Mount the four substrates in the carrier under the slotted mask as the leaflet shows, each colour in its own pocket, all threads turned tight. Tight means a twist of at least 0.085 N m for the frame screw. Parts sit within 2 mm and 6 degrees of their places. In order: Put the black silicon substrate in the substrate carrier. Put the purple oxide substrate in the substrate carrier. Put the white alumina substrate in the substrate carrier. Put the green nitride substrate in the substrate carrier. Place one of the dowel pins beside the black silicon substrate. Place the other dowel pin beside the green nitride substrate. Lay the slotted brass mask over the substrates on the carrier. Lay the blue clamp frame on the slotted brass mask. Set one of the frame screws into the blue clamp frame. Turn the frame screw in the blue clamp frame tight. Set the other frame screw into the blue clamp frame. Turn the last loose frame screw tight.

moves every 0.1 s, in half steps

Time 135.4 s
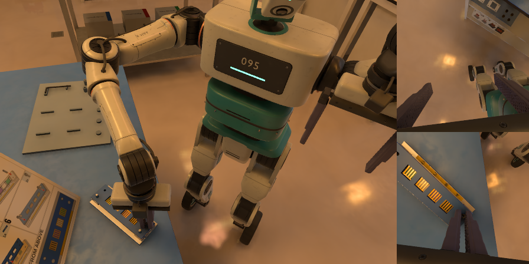C547 R479679327500600499600500490009e448595394 L583610340500600500414500551128e656552353

R499500503503604501500e505488497
R499500503502604499500
R499500503500604500500
R499500503500604500500
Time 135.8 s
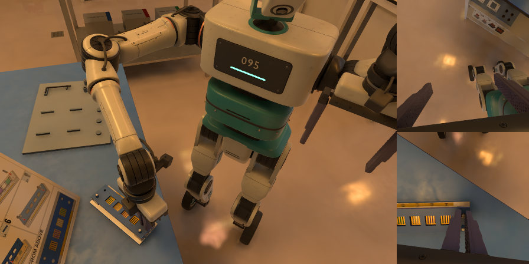C547 R479679327500600500562500422009e448593394 L583610340500600500414500551128e656552353

R499500503502604499500
R501500502502604499500
R501500502502604499500
R501500502502604499500
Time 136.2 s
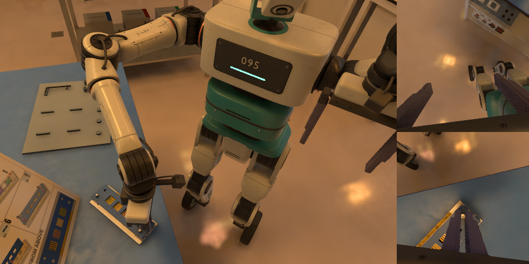C547 R479679327501600499488500401009e448592394 L583610340500600500414500551128e656552353

R501502502502604499500
R500502500503596501510
R500500500503560501506
R500500500500520500500
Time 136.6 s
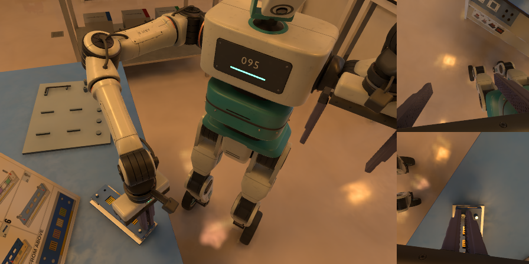C547 R479679327500600500430500429009e449591393 L583610340500600500414500551128e656552353

hold
hold
R500500500
hold
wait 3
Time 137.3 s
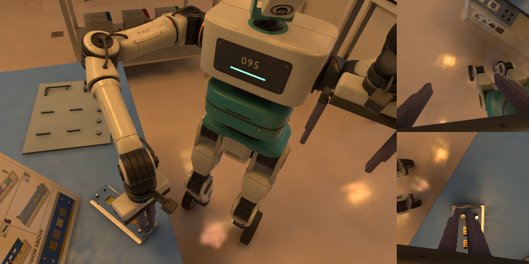C547 R479679327500600500429500429015e449591393 L583610340500600500414500551128e656552353

R500498500500456500500
R500496500500410500500
R500496500500396500500e500500500
R500496500500394500500
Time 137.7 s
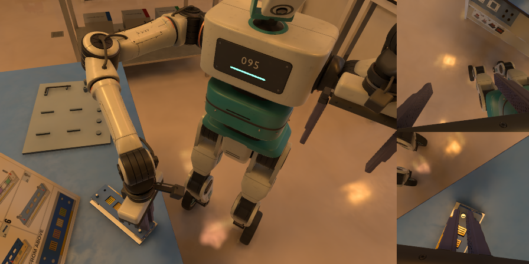C547 R479679327500600500475500403015e449592394 L583610340500600500414500551128e656552353

R500496500500394500500
R500498500500394500500
R500496500500394500500
R500496500500394500500
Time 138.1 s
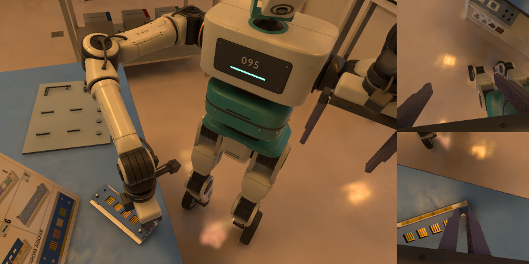C547 R479678327500600501553501415015e448593394 L583610340500600500414500551128e656552353

R499498498498394501500
R500500500500394500485
R500500500500394500500
R500500500500394500500
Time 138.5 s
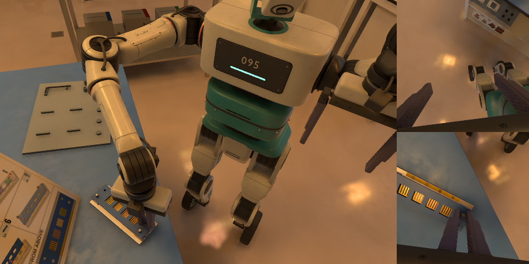C547 R479678327500600500598500481015e448594394 L583610340500600500414500551128e656552353

R500500500500394500500e500500500
R500500500500394500500
R500498500500394500500
R500500500500394500500
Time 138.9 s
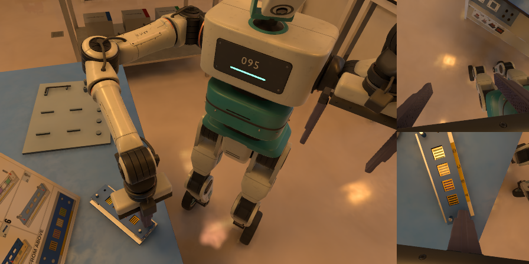C547 R479677327499600500581500558000e448595394 L583610340500600500414500551128e656552353

R500500500500394500500
R500500500500394500500
R500500500500394500500
R500500500500396500500
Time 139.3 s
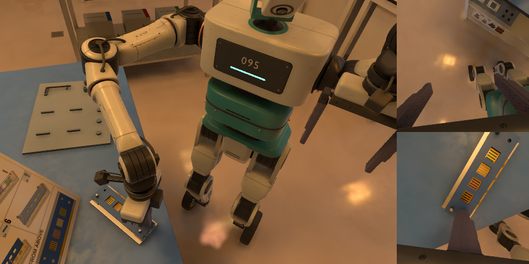C547 R479677327500600500513501599000e447596394 L583610340500600500414500551128e656552353

R500500500500396500500e500496500
R500500500500394500500
R500500500500394500500
R500502500501394502500
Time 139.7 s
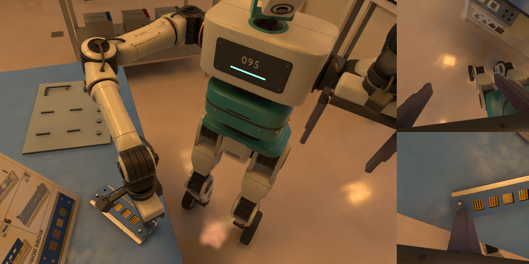C547 R479677327500600499438501578000e447596395 L583610340500600500414500551128e656552353

R500500500501394502500
R500500500500394500500
R500500500500394500500
R500500500500402500500
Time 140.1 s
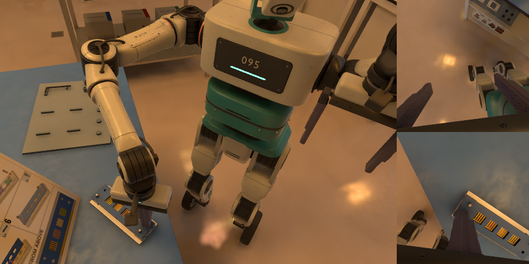C547 R479678327500600500400500508000e447597395 L583610340500600500414500551128e656552353

R500500500500440500500
R500500500500480500500
hold
R500500500500500500500
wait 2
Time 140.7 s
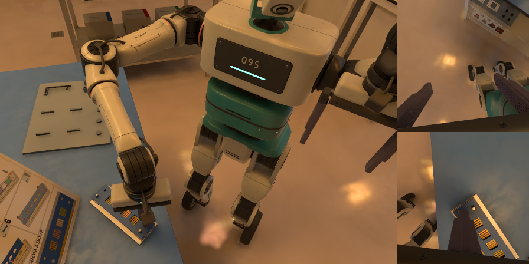C547 R479677327500600500402500481000e447598395 L583610340500600500414500551128e656552353

R500506500
R500512500500506500500
R500514500500538500500
R500520500500574500500
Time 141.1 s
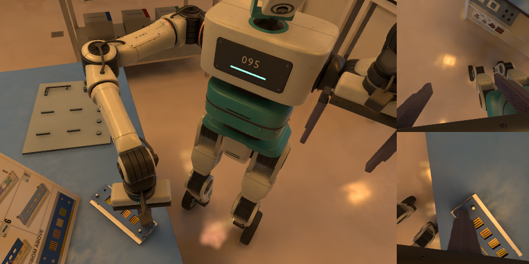C547 R479678327500600499400500494000e447598395 L583610340500600500414500551128e656552353

R500526500500590500500
R500532500502594499500
R499538498502594499500
R499542498502594499500
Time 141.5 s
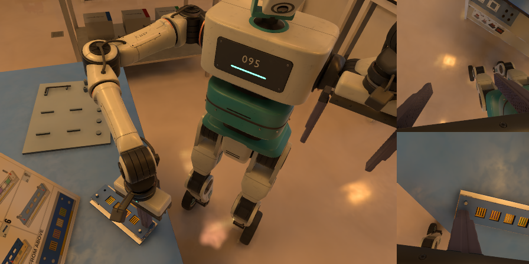C547 R479678327500600499419500559000e447598394 L583610341500600499414500551128e656552353

R497544499502594499500
R497546499502592499500
R497548499502592499500
R497548499502594499500
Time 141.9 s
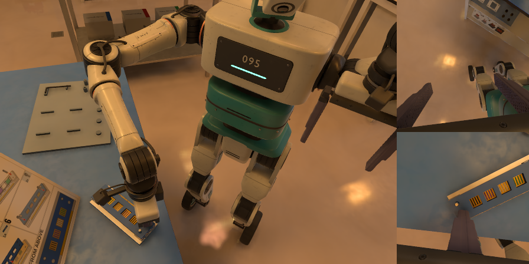C547 R479678327500600499477500597000e448599394 L583610341500600499414500551128e656552353

R497548499500594500500
R497548499500594500500
R497548499502592499500
R496548501502592499500
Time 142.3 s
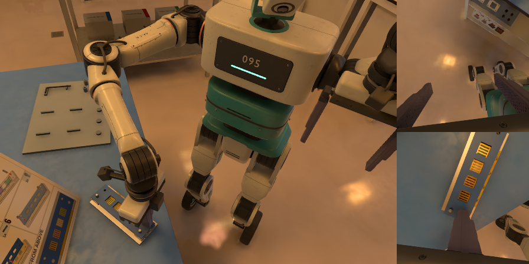C547 R479678327499600499545501589000e448599394 L583610341500600499414500551128e656552353

R497548502502594499500
R497548502502594499500
R497548502502594499500
R497548502502594499500
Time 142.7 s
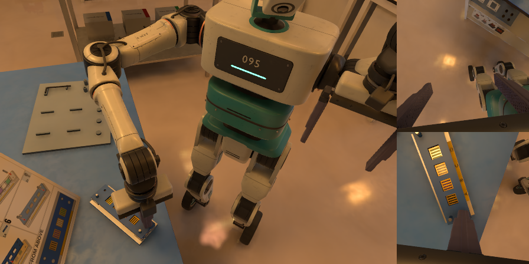C547 R479678327500600499592501538000e448599394 L583610341500600499414500551128e656552353

R497548502502594499500
R497548502502594499500
R498548504502594499500
R499548503502594499500
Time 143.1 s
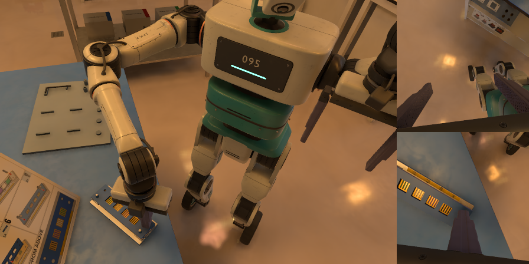C547 R479678327500600499595500469000e448599394 L583610341500600499414500551128e656552353

R499548503502592499500
R502550503502592499500
R502548503502594499500
R504548502502594499500
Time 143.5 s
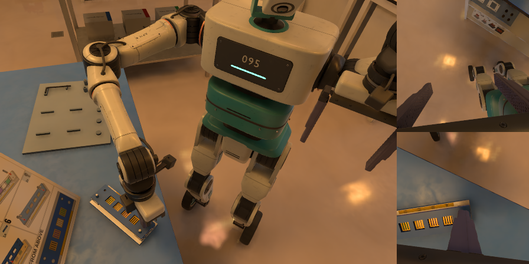C547 R478678327500600499553500415000e447600395 L583610341500600499414500551128e656552353

R506550501502594499500
R504550499502594499500
R506548498501594497500
R505548497501594497500
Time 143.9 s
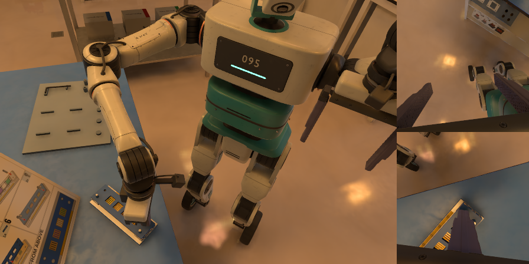C547 R478678328500600500485500401000e447600395 L583610341500600499414500551128e656552353

R504548495502594499500
R504548495502590499500
R504550495500562500500
hold
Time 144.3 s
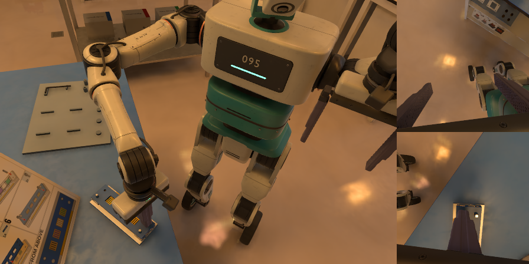C547 R478678328500600500431500428000e447600394 L583610341500600499414500551128e656552353

R502550496499506498500
hold
hold
R499502496502500499500
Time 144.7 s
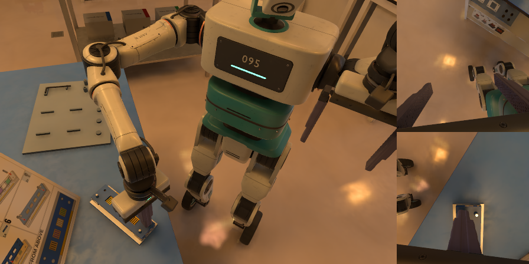C547 R479678327500600498429499429000e447600395 L583610341500600499414500551128e656552353

R495498506503498501500
R486482526499488498500
R474464554500474500510
R458470574500462500507
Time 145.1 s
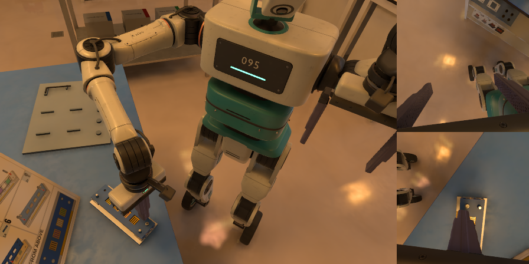C547 R476674333500600500437500422000e442597400 L583610340500600500414500551128e656552353

R450492590500456500509
R447502596500452500500
R446502599502450499513
R448502598503452501500
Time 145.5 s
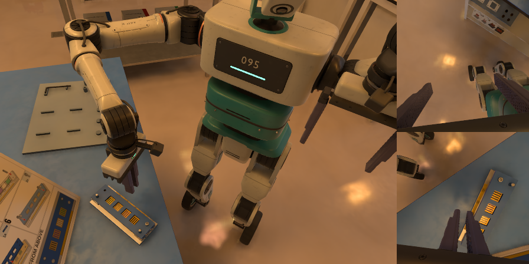C547 R464673354500600499468499405013e430596421 L583610340500600500414500551128e656552353

R447502596503452501504
R445502598503452501500
R448500598502452499503
R448500598502452499500
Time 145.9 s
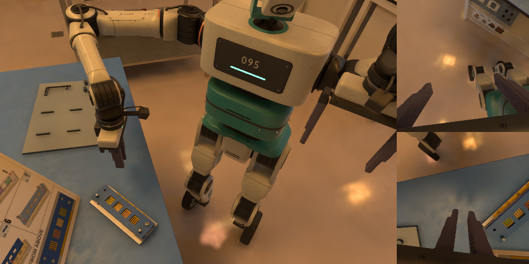C547 R452673375500600500505500400020e424597445 L583610340500600500414500551128e657552353

R447502596501452502500
R447502596501452502500
R447502596503452501500
R447502596503452501500
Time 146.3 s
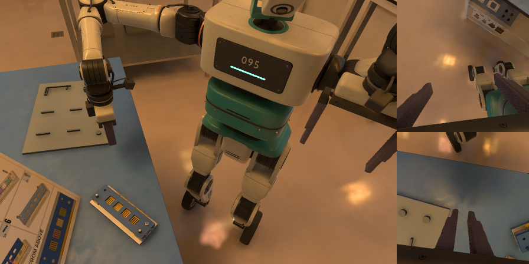C547 R441673397500600500540500408020e426598471 L583610340500600500414500551128e657552353

R449500595500452500500
R449500595500452500500
R447502596503450501500
R447502596503450501500e554510579 Le500500500
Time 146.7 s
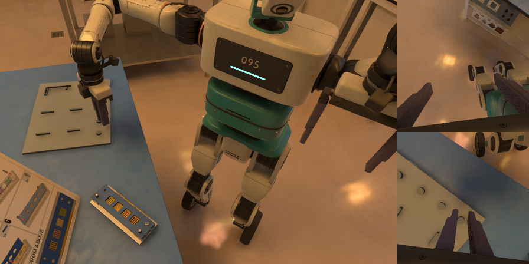C547 R429673418500600500571500429020e436598493 L583610340500600500414500551128e656552353

R447500596501452502500
R446500595500452500500
R447500596501450502500
R447502596501450502500e549502544
